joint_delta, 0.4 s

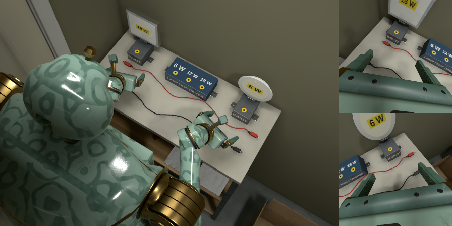R joints -4 11 -26 120 0 -91 -107, 419 -197 982, 70 -23 -68, -31 -95 -1, 110. L joints 5 24 -40 120 10 -101 -87, 416 201 980, 69 24 -68, 32 -95 -1, 110. Torso joints 483. Base. Camera -103 -314 2166, 36 23 -91, 54 -84 0

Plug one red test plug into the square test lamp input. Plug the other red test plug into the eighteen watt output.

R553586414515569411638460 L493495508515504487501460 B500500500
